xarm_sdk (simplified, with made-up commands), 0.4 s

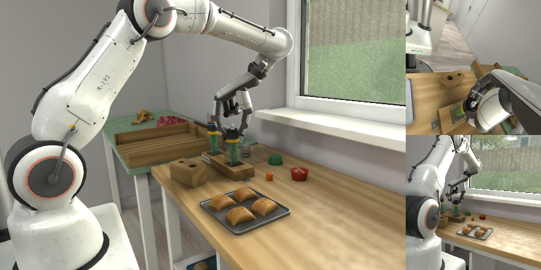R 584 224 970, 0 0 -100, -66 75 0, 33, tips 21 39 176, 34 93 178, 9 94 178, -14 57 89, -30 56 80. Base. Camera 128 -556 1192, 39 88 -25, 90 -42 -7
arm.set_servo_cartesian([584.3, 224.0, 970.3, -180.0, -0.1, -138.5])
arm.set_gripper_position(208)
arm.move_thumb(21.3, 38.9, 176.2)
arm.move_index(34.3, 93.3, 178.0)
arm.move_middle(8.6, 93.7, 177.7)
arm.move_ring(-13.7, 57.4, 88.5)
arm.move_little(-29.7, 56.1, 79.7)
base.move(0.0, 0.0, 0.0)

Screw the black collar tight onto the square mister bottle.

arm.set_servo_cartesian([583.6, 222.2, 970.6, -179.8, 0.0, -168.2])
arm.set_gripper_position(112)
arm.move_thumb(25.8, 76.4, 163.4)
arm.move_index(31.0, 73.6, 172.1)
arm.move_middle(7.6, 74.7, 170.8)
arm.move_ring(-14.1, 58.4, 83.0)
arm.move_little(-29.7, 57.4, 75.4)
base.move(-0.2, -0.1, 0.0)
